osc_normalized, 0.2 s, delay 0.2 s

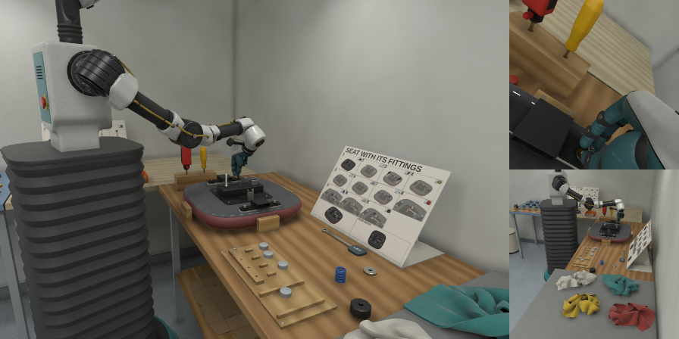R 603 -38 78, -4 11 -99, 26 96 10, 2, tips 14 38 124, 23 53 125, 6 57 125, -10 41 61, -22 40 55. Base. Camera -282 -1133 473, 65 72 -26, 74 -67 2

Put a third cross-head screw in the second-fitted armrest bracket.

[0.000, -0.002, -0.004, 0.000, 0.000, 0.000, 1.00, 0.000, 0.000, 0.000, 0.000, 0.000, 0.000, 0.000, 0.000, 0.000, 0.000, 0.000, 0.000, 0.000, 0.000, 0.000, 0.000, 0.000, 0.000]
